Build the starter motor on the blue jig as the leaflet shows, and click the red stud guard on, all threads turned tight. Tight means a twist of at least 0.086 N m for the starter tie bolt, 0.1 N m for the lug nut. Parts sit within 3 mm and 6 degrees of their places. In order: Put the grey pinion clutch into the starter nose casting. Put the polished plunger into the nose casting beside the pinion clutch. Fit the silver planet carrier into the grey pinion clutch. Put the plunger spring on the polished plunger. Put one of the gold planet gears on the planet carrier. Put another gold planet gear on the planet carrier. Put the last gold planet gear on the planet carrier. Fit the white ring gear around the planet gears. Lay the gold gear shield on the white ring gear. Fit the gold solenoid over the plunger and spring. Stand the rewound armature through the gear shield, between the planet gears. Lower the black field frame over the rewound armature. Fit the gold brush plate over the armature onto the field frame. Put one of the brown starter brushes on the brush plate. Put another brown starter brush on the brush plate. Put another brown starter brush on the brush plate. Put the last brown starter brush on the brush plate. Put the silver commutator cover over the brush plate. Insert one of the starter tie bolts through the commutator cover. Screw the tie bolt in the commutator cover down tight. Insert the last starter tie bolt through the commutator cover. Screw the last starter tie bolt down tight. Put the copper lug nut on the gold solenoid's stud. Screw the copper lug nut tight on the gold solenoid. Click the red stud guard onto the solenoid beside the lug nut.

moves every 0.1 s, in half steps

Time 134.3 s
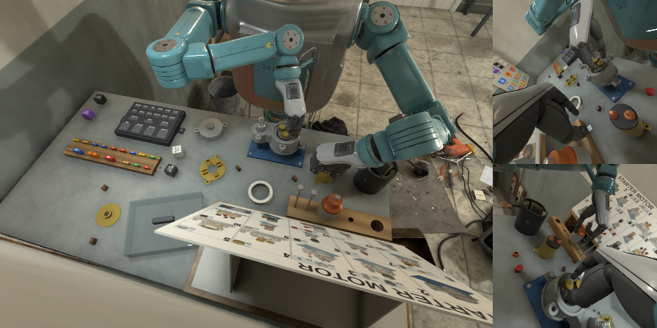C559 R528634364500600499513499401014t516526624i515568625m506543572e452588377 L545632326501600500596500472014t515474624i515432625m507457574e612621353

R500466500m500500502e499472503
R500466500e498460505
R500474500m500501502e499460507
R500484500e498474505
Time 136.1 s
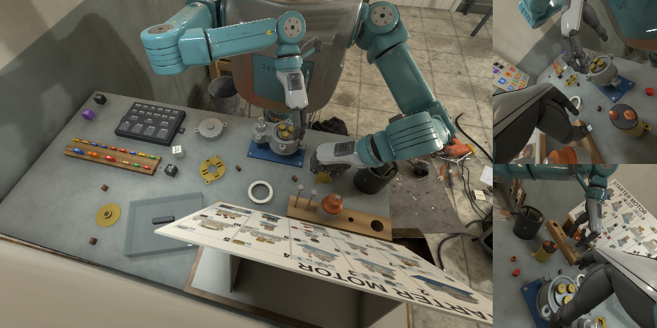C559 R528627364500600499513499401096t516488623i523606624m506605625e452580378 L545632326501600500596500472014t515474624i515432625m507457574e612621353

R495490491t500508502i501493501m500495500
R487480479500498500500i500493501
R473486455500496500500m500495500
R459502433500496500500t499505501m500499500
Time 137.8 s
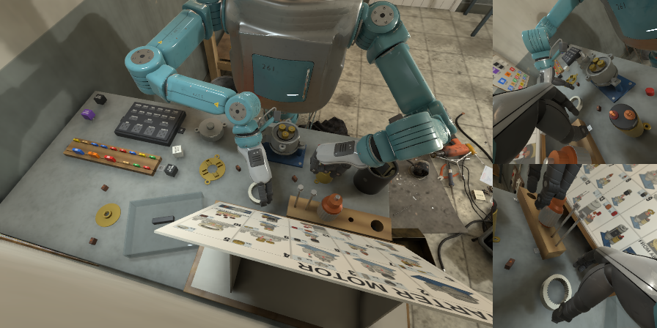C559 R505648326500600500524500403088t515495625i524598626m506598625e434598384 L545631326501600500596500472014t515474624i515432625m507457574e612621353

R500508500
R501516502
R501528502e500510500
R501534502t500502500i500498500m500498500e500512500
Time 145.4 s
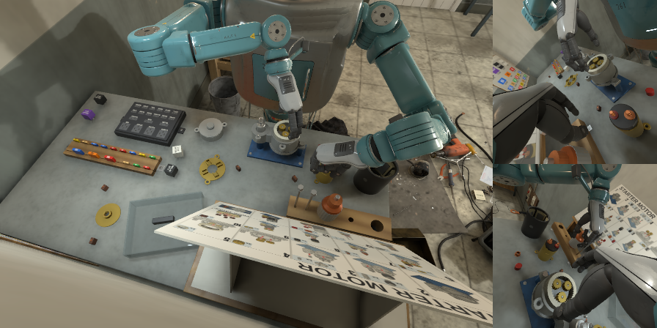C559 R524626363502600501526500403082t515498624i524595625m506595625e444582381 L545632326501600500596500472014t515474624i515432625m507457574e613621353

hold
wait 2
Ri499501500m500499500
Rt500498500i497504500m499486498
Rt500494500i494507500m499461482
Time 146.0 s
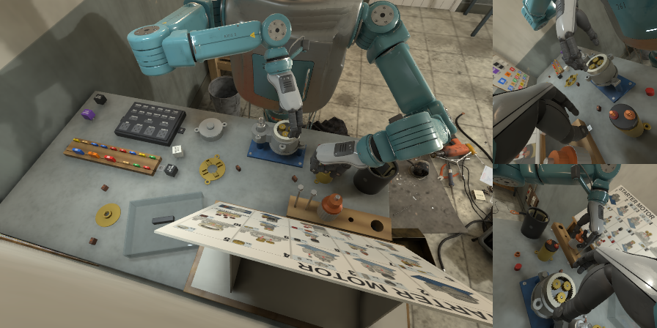C559 R524626363502600501526500403082t515497624i523597625m506592625e444582381 L545632326501600500596500472014t515474624i515432625m507457574e612621353

Rt500491499i493508499m499455463
Rt500493498i494506498m501465458
Ri498503499m500487470
Ri498501499m501496485
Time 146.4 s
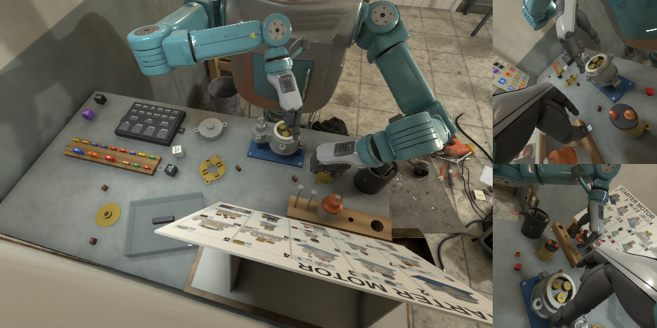C559 R524626363502600501526500403070t515489623i516604624m506544582e444582381 L545632326501600500596500472014t515474624i515432625m507457574e612621353

Ri499502499m501499493
Rt500499500
R496498497t500510502i500496501m500500498
R480490492t500515502i500491501
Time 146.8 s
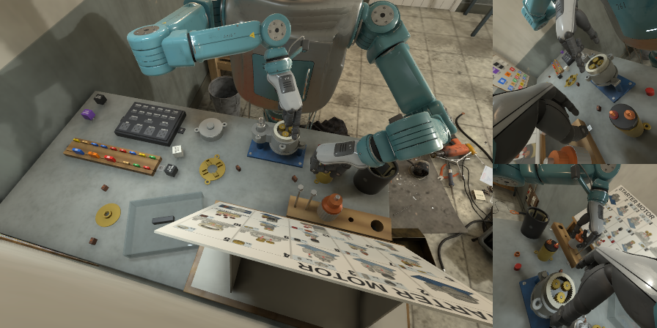C559 R524626363502600501526500403063t515493624i515599626m506544575e443582381 L545632326501600500596500472014t515474624i515432625m507457574e612621353

R461484484t500516497i500489500e458490519
R430486473500502500500t500513492
R407496462499504503500t501512485
R387504454500506500500t501510486i500495490
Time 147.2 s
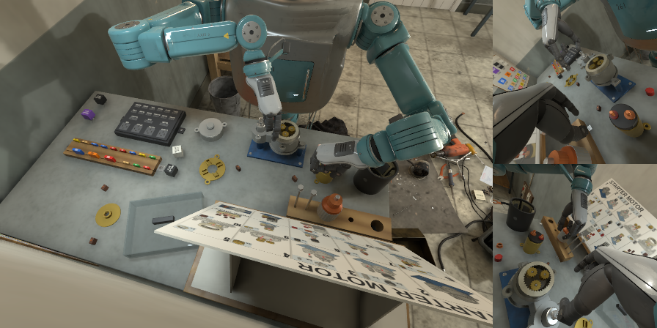C559 R508624357501600500524500403039t516512613i515589625m506544574e431582387 L545632326500600500596500472014t515474624i515432625m507457574e612621353

R376512451500506500500t501511490i500489482
R371516449500506500500t500505496i501490484
R374518450501506502500t500505498i501491491e426524571
R374520450501506502500t501504499i500501502e440518568
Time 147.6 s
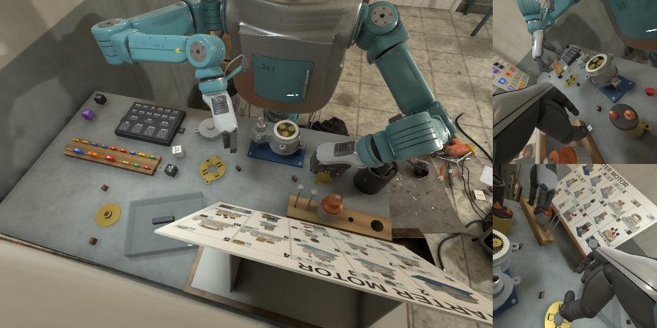C559 R482627346501600501520500402024t516520607i516575608m506544574e413588401 L545632326500600500596500472014t515474624i515432625m507457574e612621353

R374522450499506503500t501507498i500498501m500500498e448516566
R374524450498506501500t500498500i501498498m500499500
R375526449t500499500i502493496m500500499
R375528449500504500500t500502499i502491496m500500497
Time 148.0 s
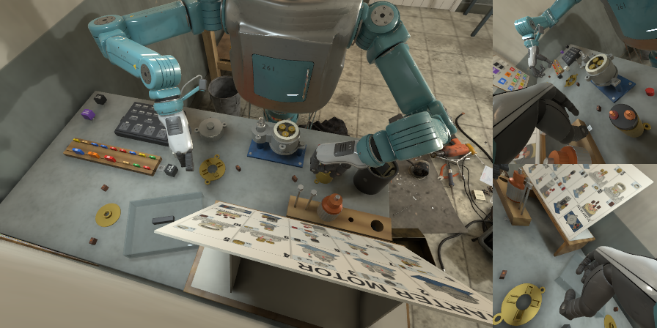C559 R459631337501600500517500401021t517522606i517573607m506543574e404592413 L545631326500600500596500472014t515474624i515432625m507457574e613621353

R375528449499506503500t500498500i500499500m500500501
R375528449499506503500t500503500i500498500m501500500
R375530449498506501500t500498501i499504502m500500502
R376534451498506501500e501510497
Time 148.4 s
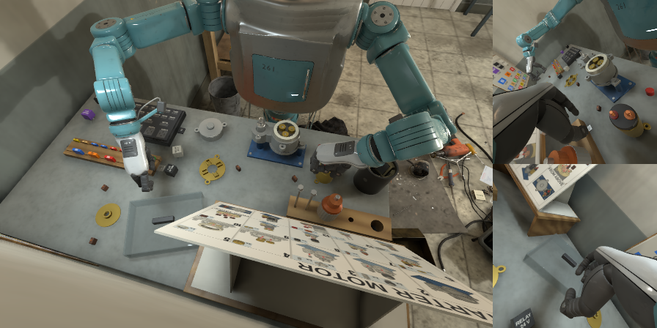C559 R430638325501600500512500401019t517523606i517571607m506544573e402596417 L545632326501600500596500472014t515474624i515432625m507457574e613621353

R376536451498506501500
R378536450499506503500
R382540452
R395540457499504503500
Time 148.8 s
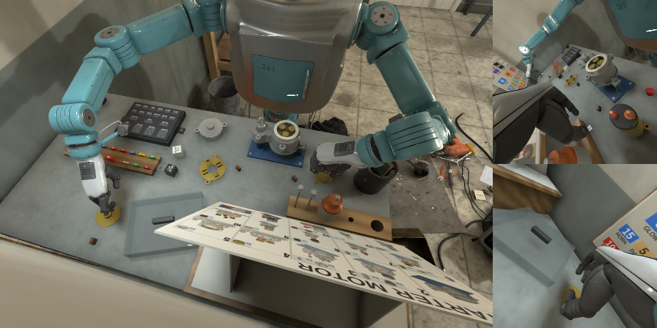C559 R405646316501600501509501400021t517522606i517573608m506544574e405599412 L545631326501600500596500472014t515474624i515432625m507457574e612621353

R412542464498504501500
R440538474498504501500
R465530484
R485518492
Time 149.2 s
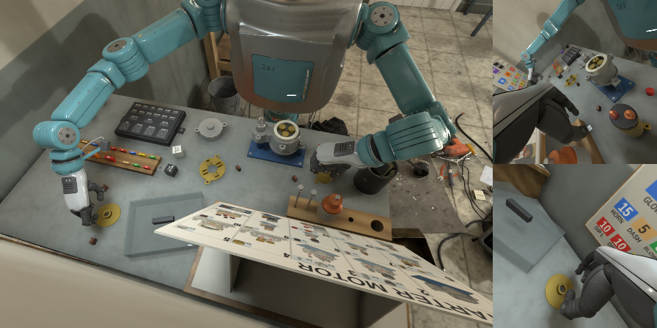C559 R393653311501600500507500400021t517522606i517573608m506544574e411603403 L545632326501600500596499472014t515474624i515432625m507457574e612621353

hold
hold
hold
R500506500
R500516500501500502500
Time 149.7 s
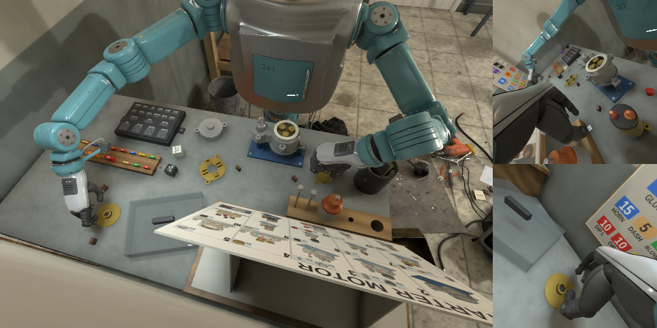C559 R393654311500600500507500400021t517522606i517573608m506544574e412604402 L545632326501600500596500472014t515474624i515432625m507457574e612621353

R500526500
R500532500t500502500i500497500
R500536500i500497499
R500534500i500498500
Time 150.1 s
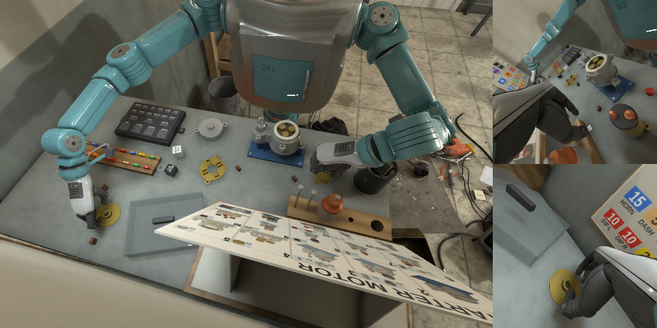C559 R393660311500600500507500400019t517523606i517571608m506544574e413607401 L545632326501600500596500472014t515474624i515432625m507457574e612621353

R500526500t500502499i500497499
R500518500t500501500i500500501
R500510500i500501500
Ri500501500
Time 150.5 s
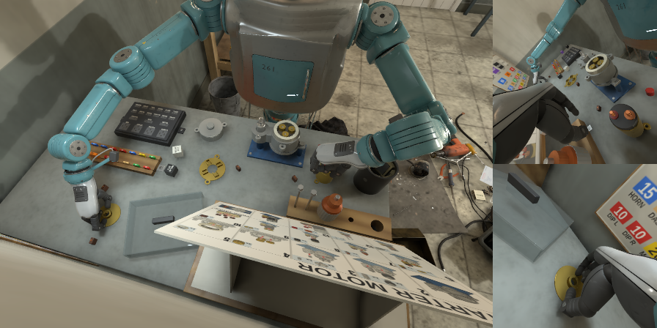C559 R393665311500600500507500400017t517524606i517570608m506544574e414609401 L545632326501600500596500472014t515474624i515432625m507457574e612621353

hold
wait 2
R500502500
R500504500t501505500i501495500
hold
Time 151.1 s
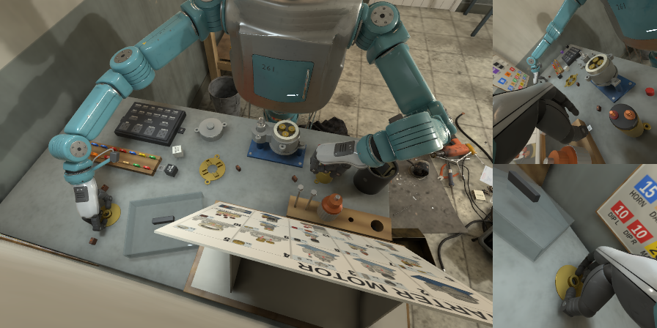C559 R393665311499600500507500400014t517526607i517568608m506544574e414609401 L545632326501600500596500472014t515474624i515432625m507457574e612621353

Ri501495500
Ri500495500
Rt500501500i500495500
Rt500498500i500499500
R500502500t500501498i501497498m500500499
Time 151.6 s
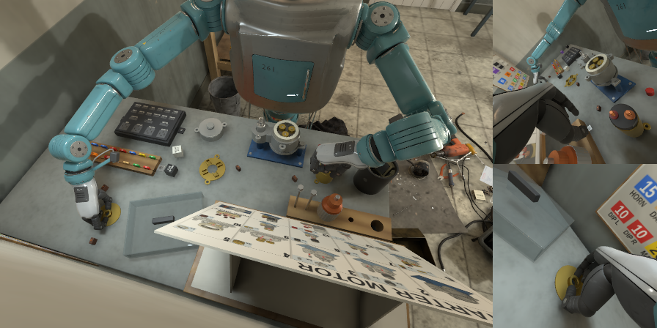C559 R393665311499600500507500400010t517528607i518563608m506543574e414609401 L545632326501600500596500472014t515474624i515432625m507457574e612621353

R500504500t500506497i501494497m500500497
R500504500t500509496i501492495
R500504500t501508497i501492496m500500497
Rt501509497i502490496m500500497
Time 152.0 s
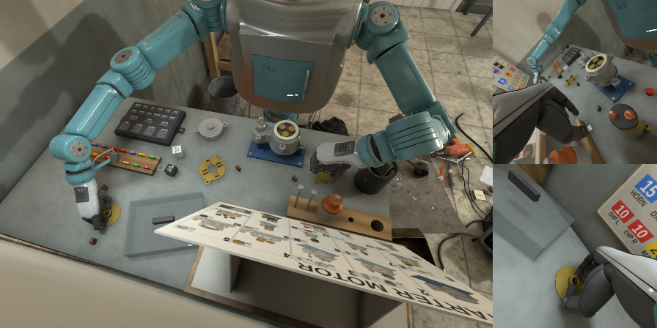C559 R393665311499600500507500400008t518530606i518563607m506544571e414609401 L545631326501600500596500472014t515474624i515432625m507457574e612621353

R500506500m500500497
Rm500500497
Rm500500497
hold
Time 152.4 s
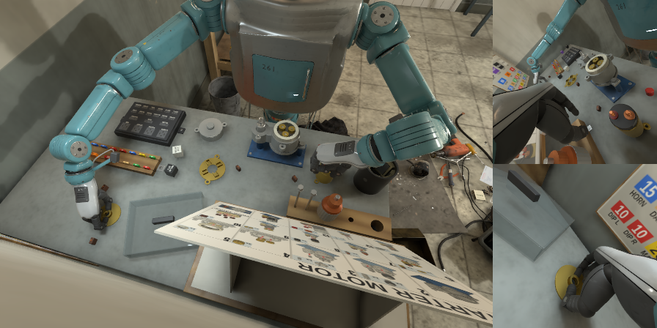C559 R393665311500600500507500400008t518530606i518563608m506544567e414609401 L545631326500600500596500472014t515474624i515432625m507457574e612621353

Rm500500497
hold
hold
R500488500m500501498
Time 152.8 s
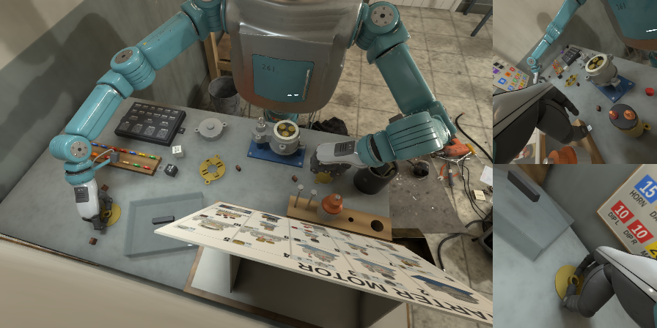C559 R393665311500600500507500400008t518530606i518563608m506544564e414609401 L545632326500600500596500472014t515474624i515432625m507457574e612621353

R501468502
R509434504
R522408512
R544392516
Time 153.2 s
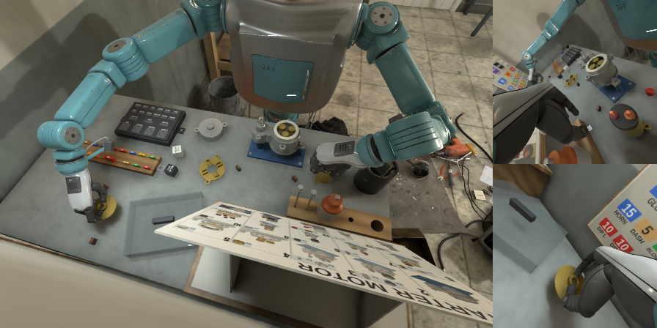C559 R396651312499600500507500400009t518530607i518563608m506545563e410604404 L545631326500600500596500472014t515474624i515432625m507457574e612621353

R564394524
R582404534e468456543
R595418542e474460538
R608432544e482468531
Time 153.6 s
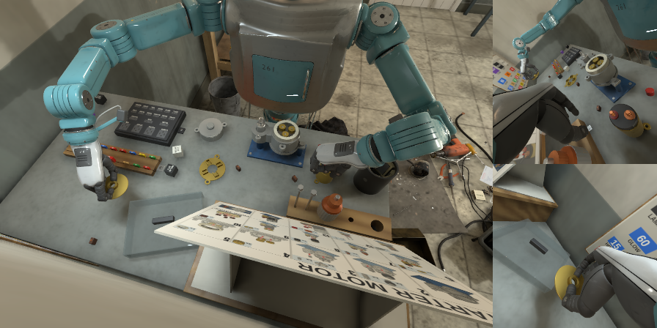C559 R411634318499600500507500400009t518530607i518563608m506545563e404596413 L545632326501600500596500472014t515474624i515432625m507457574e612621353

R614442543
R617452546
R618460548502498499500
R621468549
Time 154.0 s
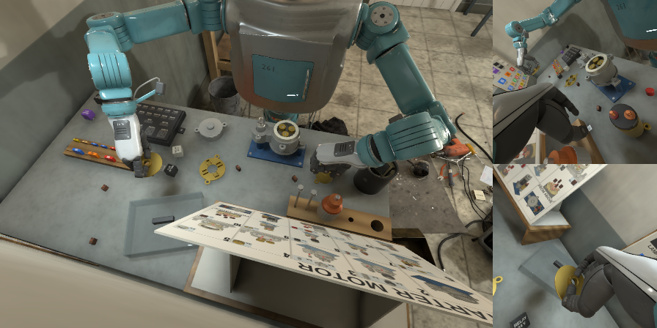C559 R437623329499600500507500400008t518530607i518563608m506545563e403591416 L545632326501600500596500472014t515474624i515432625m507457574e612621353

R624474549
R625480549e516478474
R625484549e521474467
R624490549
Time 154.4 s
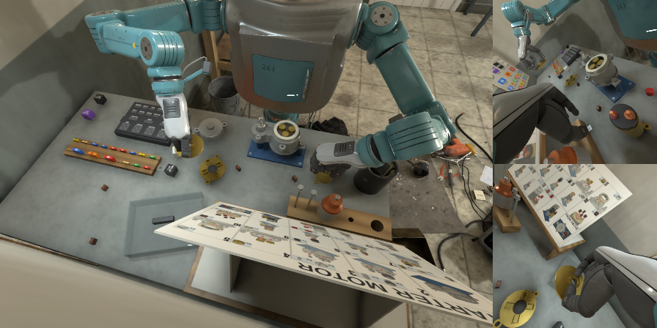C559 R463619339499600500507500400008t518530607i518563608m506545563e406587411 L545631326501600500596500472014t515474624i515432625m507457574e612621353

R624494549
R624500549499498498500
R625504551
R624510549e574474433
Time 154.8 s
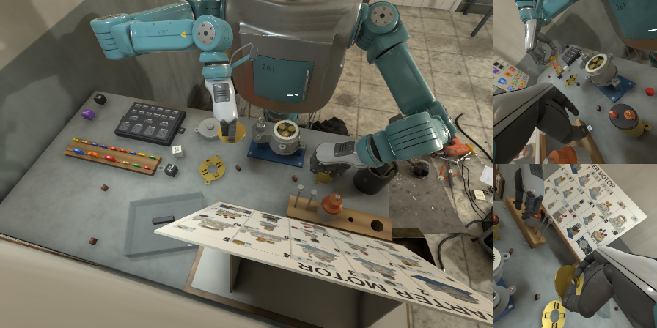C559 R489619350499600499508499400008t518530607i518563608m506545563e416583398 L545632326501600500596499472014t515474624i515432625m507457574e612621353

R624516549
R621526549
R618534548
R601542541
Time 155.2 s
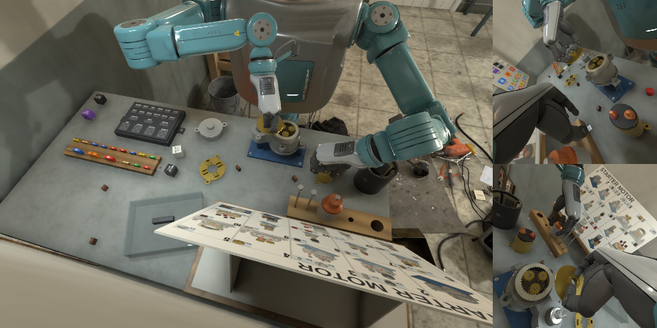C559 R514625359499600499508499400008t518530607i518563608m506545563e436580384 L545632325501600500596499472014t515474624i515432625m507457574e612621353

R582546533502498499500
R551546521
R526540511
R509524504
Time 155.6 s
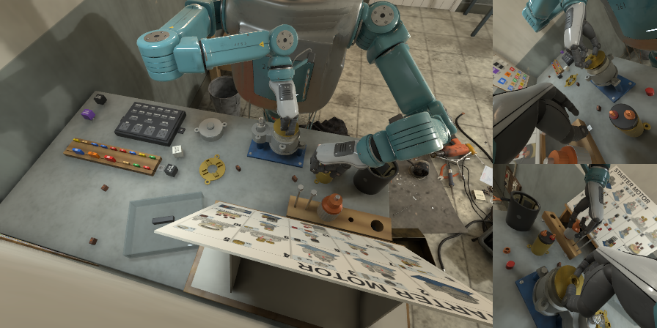C559 R523634363499600500509500400008t518530607i518563608m506545563e448584379 L545632325501600500596499472014t515474624i515432625m507457574e612621353

R504508503e502498499
hold
hold
Rt499508496i501489494
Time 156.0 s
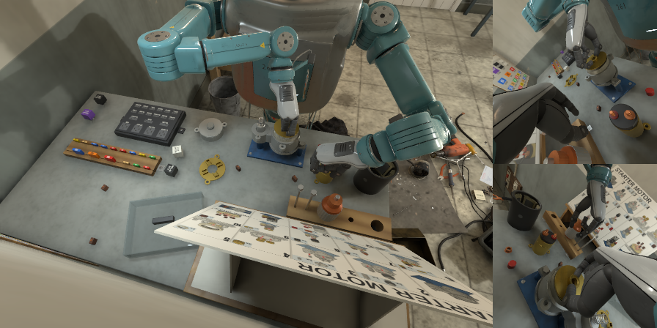C559 R524634363499600500509500400009t518530607i518563608m506545563e449584378 L545632326501600500596500472014t515474624i515432625m507457574e612621353

R499500498
R498502496
R497502495
R498504496
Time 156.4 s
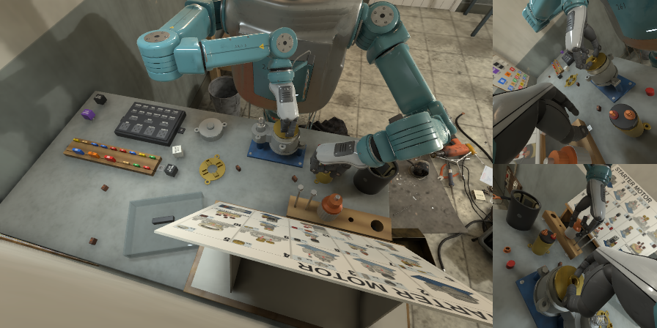C559 R523634363500600500509500400009t518530607i518563608m506545563e448584379 L545632326501600500596500472014t515474624i515432625m507457574e612621353

R500504500
R501506502
hold
R500502500
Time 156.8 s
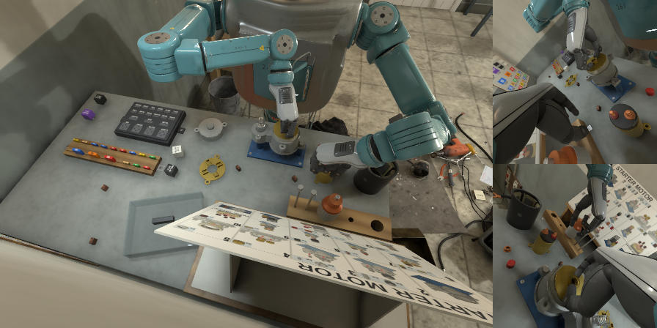C559 R523635363500600500509500400009t518530607i518563608m506545563e448585378 L545632326501600500596500472014t515474624i515432625m507457574e612621353

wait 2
Lt500501500i500498500m500500501
Lt499509502i500489502m499500511
Lt499523502i503480502m498486535
Lt500529500i507470500m497457547
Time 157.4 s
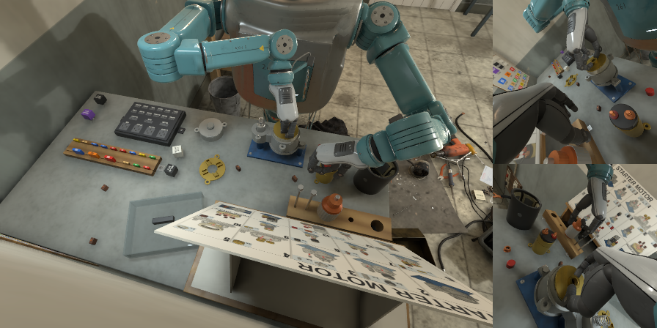C559 R523636363500600500509500400009t518530607i518563608m506545563e448585378 L545632326501600500596500472039t514488627i517417628m505452599e612621353

Lt501528497i508474497m499443537
Lt501519497m502456516
Li503493498m503478502
Lm502488499
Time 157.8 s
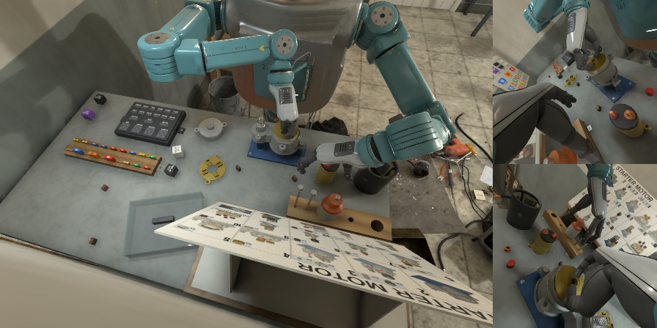C559 R523636363500600500509500400009t518530607i518563608m506545563e448585378 L545632326501600500596500472096t516512623i523397625m506400625e612621353

hold
Rt500506497i502491495
Rt500502499i501497499 Lm500499500
Rt500499500i500501500
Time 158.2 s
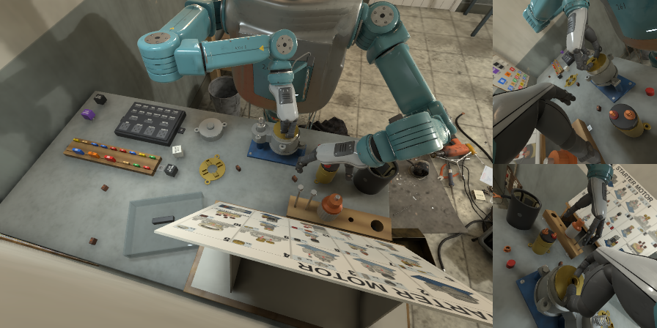C559 R523636363500600500509500400009t518530607i518563608m506545563e448585378 L545632326501600500596500472096t515512623i524394624m507394625e612621353

Rt500498500
Rt499497500i499502500
Rt500497500i500502500
Rt499495500i499506499m500500502
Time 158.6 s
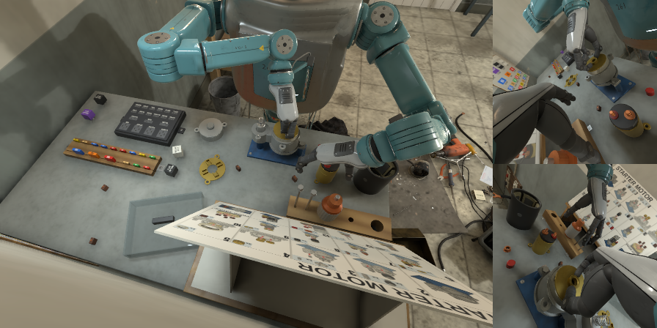C559 R523635363500600500509500400013t517527607i517565608m506545563e448585378 L545632326501600500596500472096t515512623i524394624m507394625e612621353

Rm500499506
hold
Rm500500506
R500498500m500500506 L502498504t500492502i500503501m500504501
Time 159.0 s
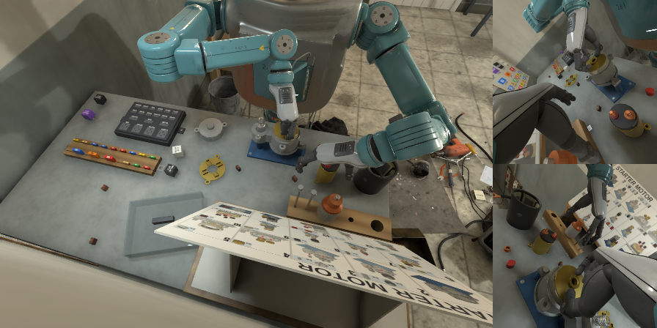C559 R523635363500600500509500400019t517523607i517570608m506544570e448585378 L545632326501600500596500472096t515512623i524394624m507394625e612621353

R500488500m500500505 L510492515500506500500t500486501i500508501m500509500
R499474498499496498500 L523484531500512500500t500484501i500511501m500512500
R491462491499480498500 L536480553500518500500i500512500m500512500e546484515
R483456484500462500500m500500501 L544480565500520500500i500509500m500505500e555480519
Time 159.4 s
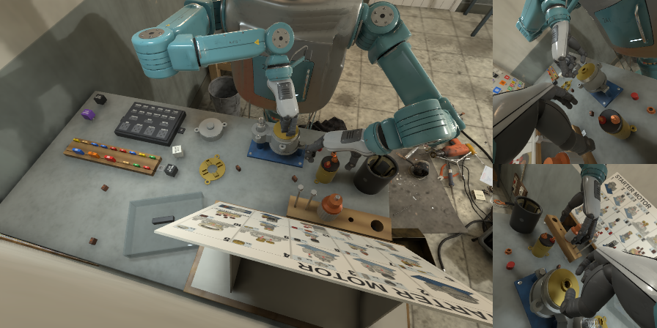C559 R523631362500600500515500401019t517523607i517570608m506544574e446583380 L549629332500600500594500465075t516496624i524406626m507406625e617620355

R471454474500450500500 L537494555500518500500i500504500m500505500e544492520
R462458465500446500500 L523510537502514499500t500497500i500499500m500501500
R454464458500444500500 L511512517t500493500i500501500m500503500
R453468456500442500500 Lt500499500i500499500m500501500
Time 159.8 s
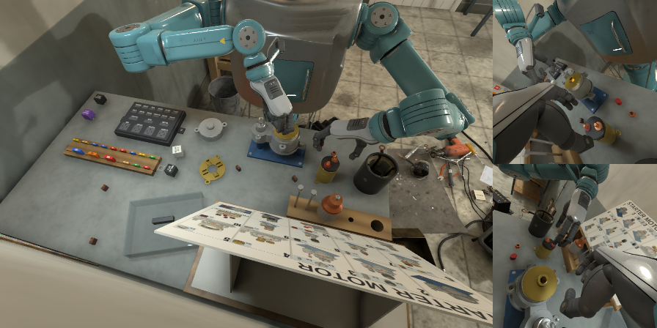C559 R516622356500600500550500413019t517523607i517570608m506544574e431584386 L554629340501600500590499456068t516492624i524410626m506410625e624619358

R453470456500442500500 Lt500502500i500502500m500502500
R452474455500442500500
R450476454498442501500
R450480454498442501500
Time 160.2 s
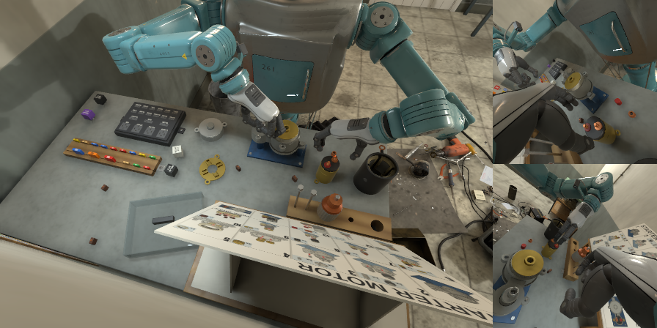C559 R504616345500600500583500445019t517523607i517570608m506544574e424588391 L555629340501600500590499456067t515494624i524411626m506411625e624619358

R450482454498442501500 Lt500501500
R450486454500442500500
R449490452500442500500
R451496453498442501500
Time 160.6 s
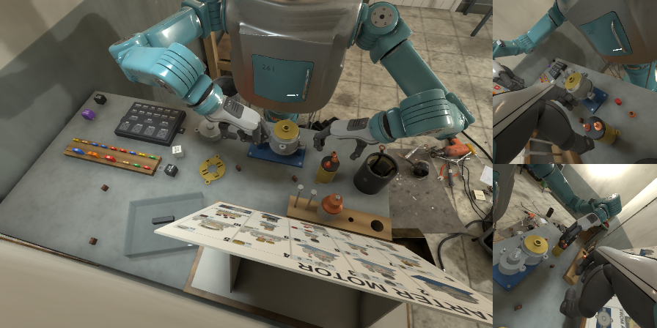C559 R494613335501600501598499483019t517523607i517570608m506544574e427591388 L554629340501600500590499456068t515495624i524411626m506411625e624619358

R457504459498448501500
R463512467498454501500
R475518477499466503500
R487518488499478503500e521494489
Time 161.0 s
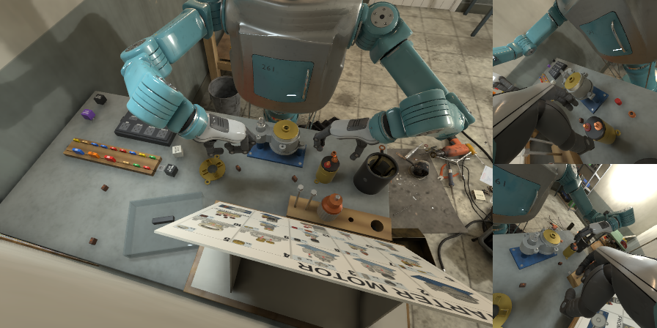C559 R487616329501600500599499512019t517523607i517570608m506544574e435591383 L554629340501600500590499456068t515495624i524411626m506411625e624619358

R496512496498488501500
hold
hold
L500500500
hold
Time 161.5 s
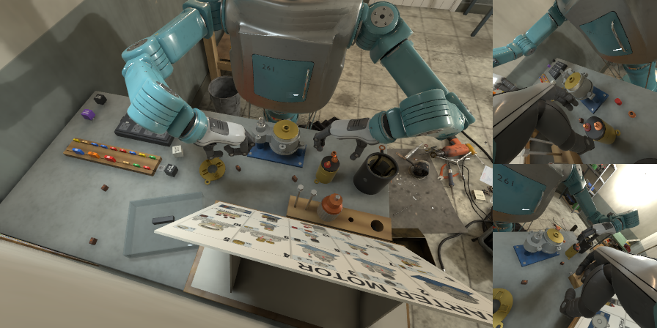C559 R487617329501600500599500515019t517523607i517570608m506544574e436591383 L555629340501600500590499456068t515495624i524411626m506411625e624619358

L500504500
L500512500
L499524503499502503500
L499534503
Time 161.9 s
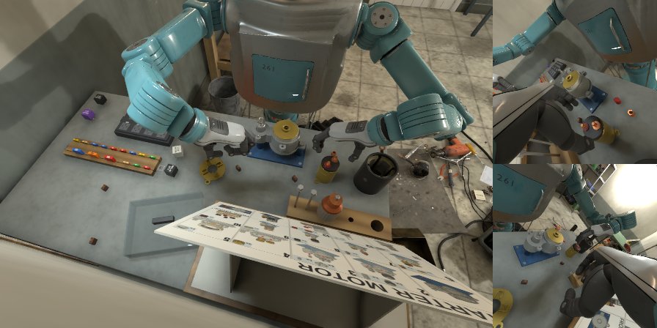C559 R487617329500600500599500515019t517523607i517570608m506544574e436591383 L554633340500600500590500456068t515495624i524411626m506411625e624621359

L500542500
L500548500
L500548500t500495500i500504500m500505500
L500544500
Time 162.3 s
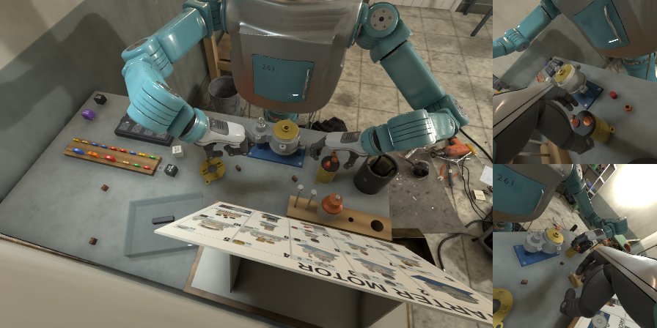C559 R487617329500600500599500515019t517523607i517570608m506544574e436591383 L554642340500600500590500455064t515493624i524414626m506414625e626625362

L500534500i500504500
L500526500t500497500i500501500
L500514500t500493500i500503500m500503500
L500506500t500499500i500501500m500501500
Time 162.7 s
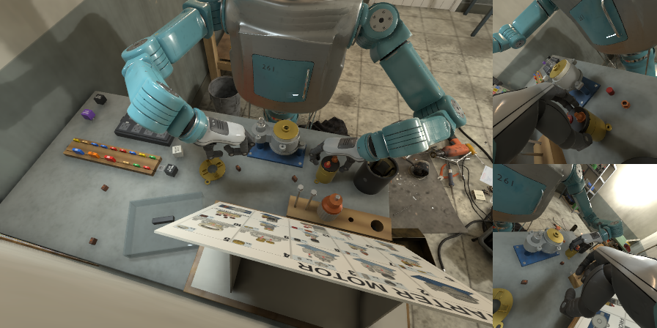C559 R487617329500600500599500515019t517523607i517570608m506544574e436591383 L554647340500600500590500456055t515487624i524417626m506417625e627627364

Lt500502500
hold
hold
L500500500t500497500i500502500m500503500
Lt500495500i500505500m500505500
